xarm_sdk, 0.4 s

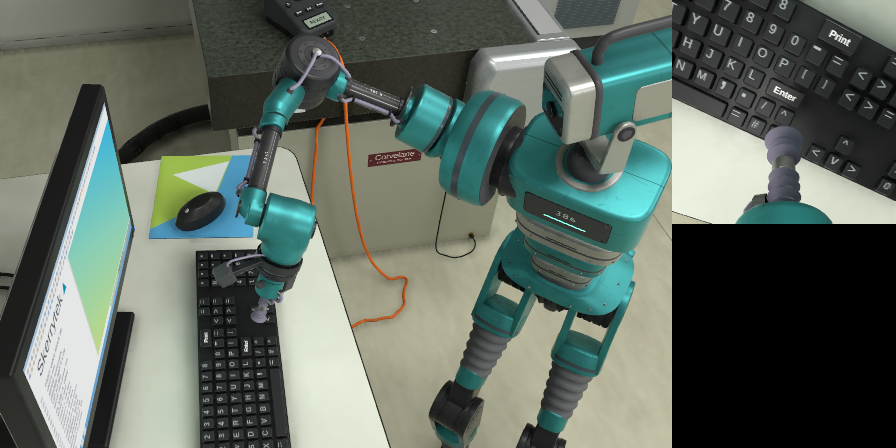R 455 -341 79, 31 -13 -94, -19 -98 7, 40. Camera 1048 135 1054, -61 -35 -71, -53 85 3
arm.set_servo_cartesian([455.2, -341.4, 79.4, 175.6, -19.4, -9.6])
arm.set_gripper_position(850)

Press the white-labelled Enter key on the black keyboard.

arm.set_servo_cartesian([460.3, -346.5, 55.3, 177.5, -5.0, -15.7])
